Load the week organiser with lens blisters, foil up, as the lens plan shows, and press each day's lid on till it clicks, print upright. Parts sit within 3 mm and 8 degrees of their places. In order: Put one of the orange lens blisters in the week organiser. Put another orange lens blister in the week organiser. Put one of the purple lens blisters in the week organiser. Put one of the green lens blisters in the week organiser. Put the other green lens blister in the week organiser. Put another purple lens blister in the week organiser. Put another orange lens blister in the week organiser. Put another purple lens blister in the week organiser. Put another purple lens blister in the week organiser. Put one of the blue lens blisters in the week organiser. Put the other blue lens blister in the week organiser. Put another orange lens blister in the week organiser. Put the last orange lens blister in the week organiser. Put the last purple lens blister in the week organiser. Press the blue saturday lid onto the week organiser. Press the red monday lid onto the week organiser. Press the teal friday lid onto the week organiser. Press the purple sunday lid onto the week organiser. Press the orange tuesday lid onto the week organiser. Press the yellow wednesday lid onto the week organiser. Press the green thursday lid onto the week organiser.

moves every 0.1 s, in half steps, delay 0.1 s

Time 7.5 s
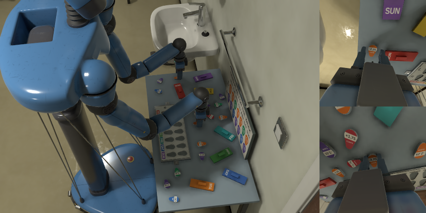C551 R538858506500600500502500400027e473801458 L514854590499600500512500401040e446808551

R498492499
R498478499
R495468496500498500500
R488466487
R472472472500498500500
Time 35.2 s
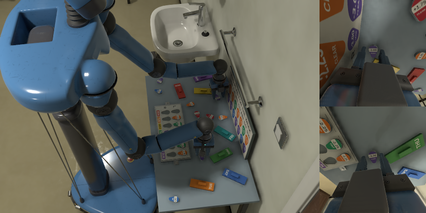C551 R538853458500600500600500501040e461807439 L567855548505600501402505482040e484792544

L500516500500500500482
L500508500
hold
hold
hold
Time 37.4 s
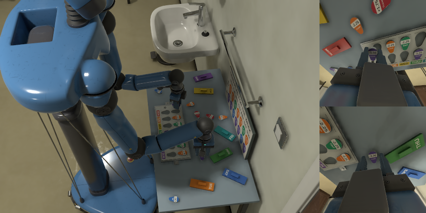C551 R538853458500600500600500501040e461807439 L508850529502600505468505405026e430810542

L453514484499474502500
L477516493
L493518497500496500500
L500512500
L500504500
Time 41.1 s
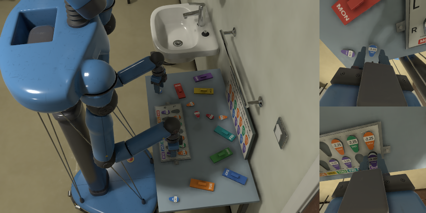C551 R503854460500600500510500401027e429809430 L485853563500600500459500409040e412808535

R501506498 L500512500
R501512498 L500522500
R500514500 L500522500
R500514500500500500510 L500516500500500500482
R500508500500500500507
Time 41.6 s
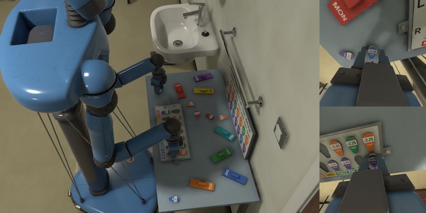C551 R503856459500600500510500401027e429809430 L485857563500600500459500409040e411808534

L500502500
hold
hold
hold
hold
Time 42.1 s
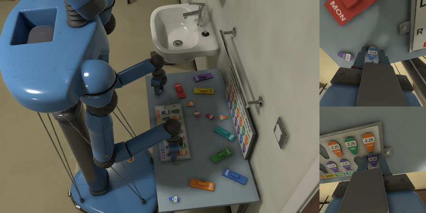C551 R503857459500600500510500401034e429809430 L485858563500600500459500409040e411808534

hold
hold
hold
R498498499 L500498500
R500486500 L500486500
R501474498500500500506 L501472496
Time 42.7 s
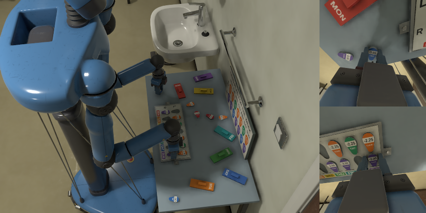C551 R503856459500600500510500401034e429809430 L485857563500600500459500409027e411808534

R501472487500502500500 L504464484500496500500
R500476472500504500500 L507462464500490500500
R500482449500506500500 L512472434499484502500
R500490427500506500500 L518486406499478502500
R502494411498508499500 L524492385500472500500
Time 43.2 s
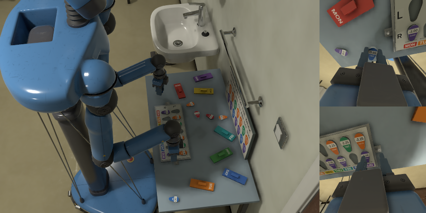C551 R503850449500600501506501400040e426809431 L488849550500600501470501405027e411808539

R503494401498508499500 L525496373498468499500
R502496398497508501500 L526500369496468500500
R500500397497510501500 L527504371496468500500
R500504397498510499500 L524508381497470501500
R502506400498510499500 L521510395498474499500
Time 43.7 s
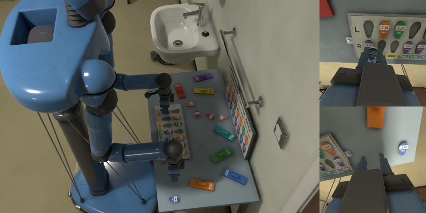C551 R503850424500600500499500400040e426809436 L495849518500600501497501400027e420809545

R501508406497508501500 L517512421498480499500
R502512417499508502500 L510512450497488501500
R502514439 L505516476497494501500
R502514462498502499500 L502518494
R501508481 L500512500
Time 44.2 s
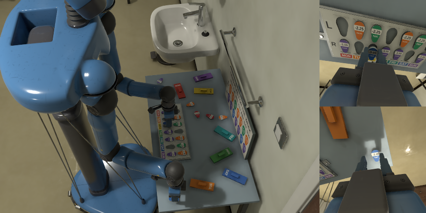C551 R504853403500600501492501400040e434810438 L498853503500600500510500400027e430810542

hold
hold
hold
R500512500 L500506500
R500522500 L499512502
R500522500 L499514502
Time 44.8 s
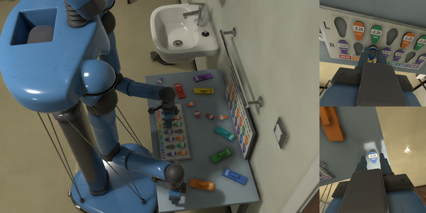C551 R504854402500600500492500400040e434810438 L498855503500600500510500400027e430810542

R500516500500502500483 L500512500501500498510
R500508500 L500508500501500498507
R500502500 L500502500
hold
hold
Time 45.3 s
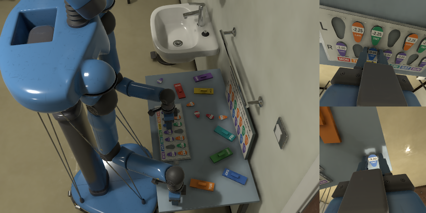C551 R504858401500600500491500400027e434810438 L498857503500600500510500400035e429810542

hold
R500498500 L500498500
R500486500 L500486500
R499472502 L502474501500500500506
R499464515500498500500 L512472502
R498464533500496500500 L528476504
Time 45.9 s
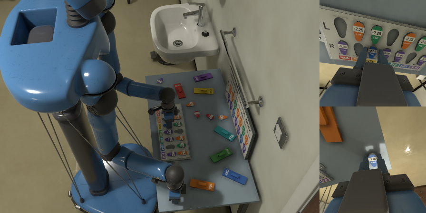C551 R504854402500600500491500400027e434810438 L498854503500600500510500400034e430810542

R498474561500494500500 L553482507
R499486587500494500500 L575490511
R498494606502492501500 L591494515
R496496616502490501500 L601494517
R495498620502490501500 L603494516500500500500
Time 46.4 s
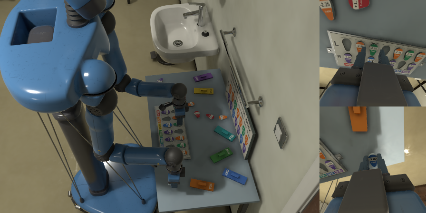C551 R503849420500600499497499400027e427809438 L514850506500600500510500400040e442809537

R497500621503492499500 L603496516
R496502623503492499500 L603498516
R497504621502490501500 L603500516
R498508613502490501500 L606502515
R498512600504492501500 L603504516
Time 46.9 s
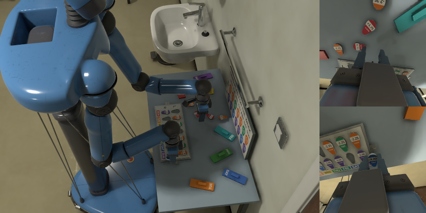C551 R502849453500600499506498400027e428809430 L543850510499600500510500400040e467802532

R498512572 L595508515
R498510544502498501500 L583512512
R500514523 L559514508
R499516508 L537512503
R500510500 L516508502
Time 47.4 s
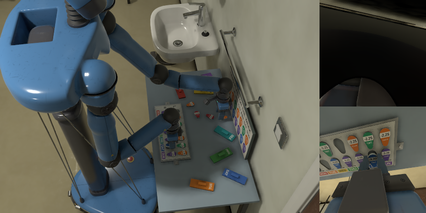C551 R502853471500600499510500400027e434810430 L567853514499600500510500400040e490786530

hold
hold
hold
R500506500 L501512498
R500512500 L501522498500502500500
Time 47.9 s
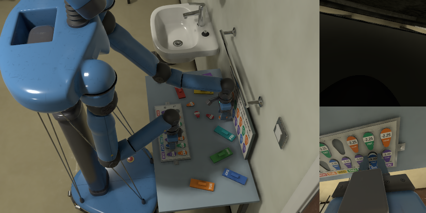C551 R502854470500600500510500400027e434810430 L569853515500600500510500400040e491786530

R500514500 L501522498
R499512502501500498510 L500516500500502500483
R499508502501500498507 L500508500500500500500
R500502500500500500500
hold
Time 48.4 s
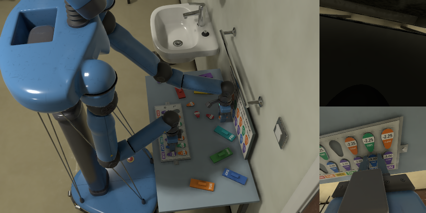C551 R502857471500600500510500400034e433809430 L569858514500600500509500400040e492784530

hold
R500500500
R500498500 L498498499
R500486500 L498486499
R500474500500500500506 L497474501500502500500
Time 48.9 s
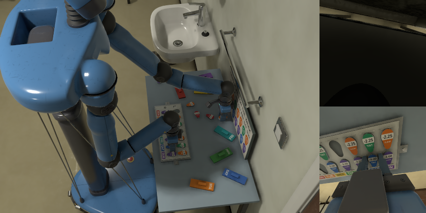C551 R502856470500600500510500400034e434809430 L569857514500600500509500400027e491785530

R504476501500498500500 L490466503500514500500
R509482505 L481464504500528500500
R516486508500496500500 L467474507500550500500
R524488511500494500500 L453488510500570500500
R529492513500494500500 L442494512500586500500
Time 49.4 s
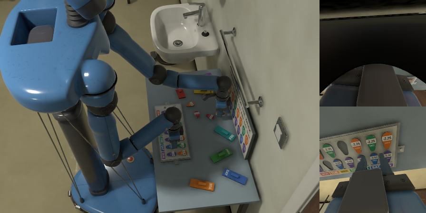C551 R505851472500600500512500401040e436810432 L563850515500600500480500402027e486790531

R532496517500494500500 L437496514500596500500
R532498517500492500500 L433496513502600501500
R533496515500492500500 L433498513502600501500
R533498515500492500500 L433498513502600501500
R532498517500492500500 L435500514499600502500
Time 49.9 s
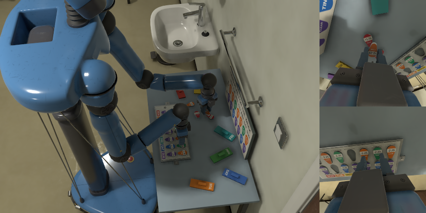C551 R513850476500600500519500402040e445810437 L546849519501600500410501456027e469801534

R534498517500494500500 L435500514499600502500
R535498515500494500500 L435502514500600500500
R533496515501492498500 L435502514500600500500
R530494516501492498500 L433502513502602501500
R532494517500492500500 L433504513502600501500
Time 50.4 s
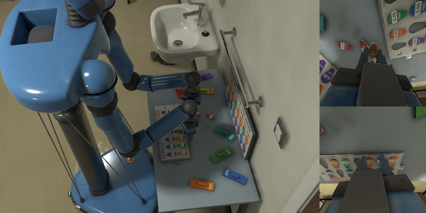C551 R523850481500600500527500404040e455808443 L526849523500600500418500557027e449808538

R533494515500492500500 L435506514500598500500
R533492515500492500500 L441508514500592500500
R532492517500494500500 L448510512500582500500
R530494516500494500500 L461510507500560500500
R525496512500494500500 L475508503500538500500
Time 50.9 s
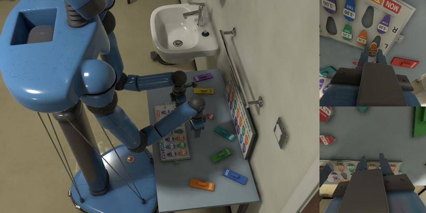C551 R532848485499600500533500406040e464806447 L511851526501600500482500598027e434810541

R521496508 L489512502499518502500
R513496505501498498500 L496518500
R506498502 L500512500500500500500
hold
hold
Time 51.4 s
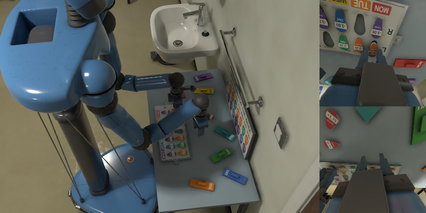C551 R535847486500600500535500406040e467805449 L509854526500600500490500599027e432810541

hold
hold
L500506500500502500500
L500512500
L498514499
L498512499500500500510
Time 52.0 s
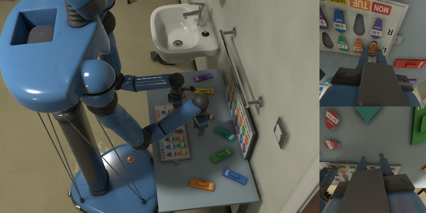C551 R535847486500600500535500406040e467805449 L509855526500600500491500600027e432810541

L500508500500500500507
hold
hold
R499500502 L500496500
R499500513 L500486500
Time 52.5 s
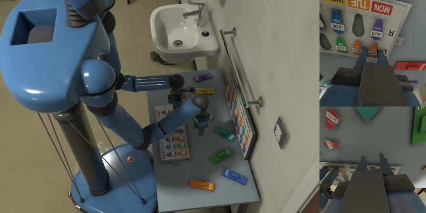C551 R535847487500600500535500406040e467805449 L509857526500600500491500600034e432810542

R496502526 L499474504500500500506
R495506547 L492470516500494500500
R494508566 L485474533500484500500
R491508580 L475482561500472500500
R490508588 L464488589500462500500
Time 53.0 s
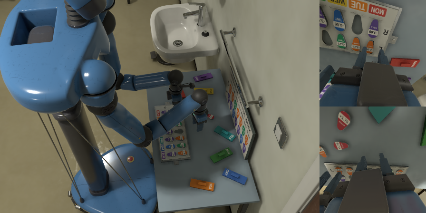C551 R534849496500600500535500406040e469804453 L508851530500600500485500599040e430810542

R491504591 L457492608500454500500
R491500591 L451496618502450501500
R489502590 L449500622502448501500
R490504588 L450504620502448501500
R492504583 L455508613502450501500
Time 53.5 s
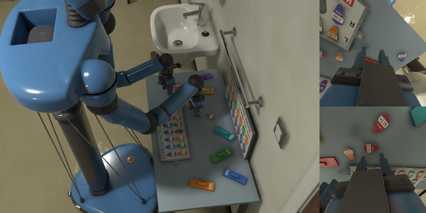C551 R531851524500600500535500406040e475796469 L494850562500600499441501581040e420809538

R494504573 L460512600502456501500
R495510554 L470516574504468501500
R498516533 L480518546504480501500
R498512516 L491510522502490501500
L497502507
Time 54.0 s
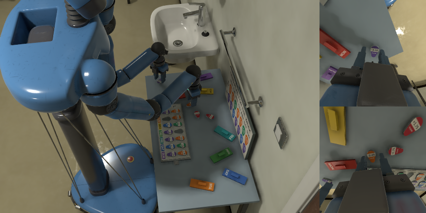C551 R530853538500600500535500406040e478790478 L486853582500600499420501560040e422809536

hold
hold
R501510498
R501522498
R502522501
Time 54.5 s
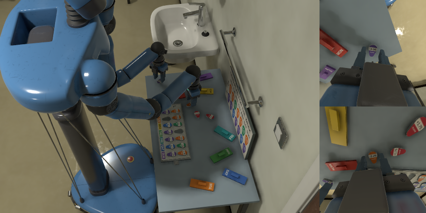C551 R530854539500600500535500406040e478790478 L486853583500600500419500558040e422809536

R500516500
R500508500
hold
hold
R500498500500498500483
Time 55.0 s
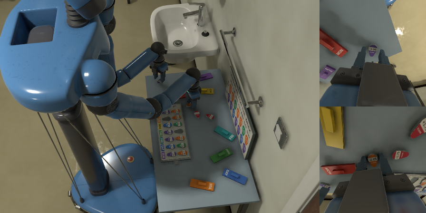C551 R530858539500600500535500406040e478789478 L486853583500600500419500559040e422809536

hold
hold
hold
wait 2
R500498500
R500486500
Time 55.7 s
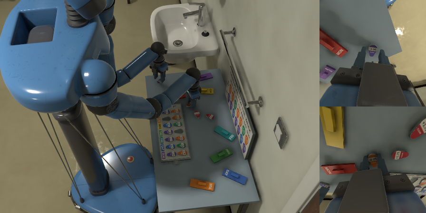C551 R530858539500600500536500407027e478789478 L486853583500600500419500559040e422809536

R499472497
R494466487500504500500
R489466472500506500500
R479476449499508502500
R471486429499510502500
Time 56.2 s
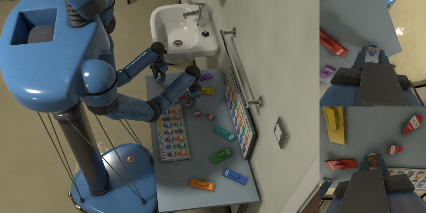C551 R529850535500600501533501406027e475795472 L486853583500600500419500559040e422809536

R466494414498514499500
R463498405498516499500
R460500402499516502500
R462504402499516502500
R464508409497516501500 L500500500
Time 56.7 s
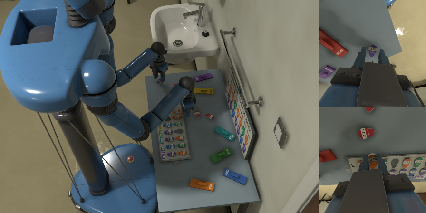C551 R520849513500600501521501402027e464804457 L486853583500600500419500559040e422809536

R468512421497514501500
R477512442498510499500
R486510463500506500500
R494514483
R498518495
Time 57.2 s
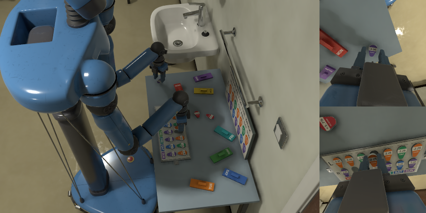C551 R513852494500600500510500401027e452809444 L486853583500600500419500559040e422809536

R500512500
hold
hold
hold
R500506500 L500512500
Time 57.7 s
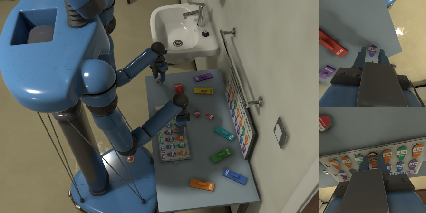C551 R513854494500600500510500401027e452809444 L486853583500600500419500559040e422809536

R500512500 L498522499
R500514500 L498522499
R500512500500498500510 L500516500500500500483
R500508500500498500507 L500510500
hold
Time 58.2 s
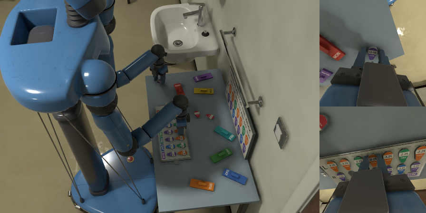C551 R513857494500600500511500401027e452809443 L486858583500600500419500559040e422809536

hold
hold
hold
R500498500 L500496500
R500486500 L500486500
